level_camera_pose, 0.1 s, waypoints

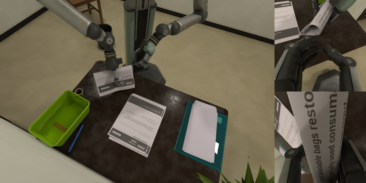R -93 704 507, 15 87 -47, -29 49 82, 0, tips 0 -11 144, 23 1 145, 0 6 146, -23 1 145. L 22 662 621, -61 57 -55, -67 0 75, 6, tips 0 14 145, 23 -10 147, 0 -10 147, -23 -10 147. Camera 784, 4 85 53, 100 -4 0
R477676377515587453471549582000t500500500i500500500m500500500r500500500 L506666405439557445433500575006t500500500i500500500m500500500r500500500

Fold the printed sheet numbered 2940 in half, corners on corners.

R477676377522583448460556573001t500504499m500494498r500500499 L504667404439558445433500574003t500497500i500501500m500501500r500501500
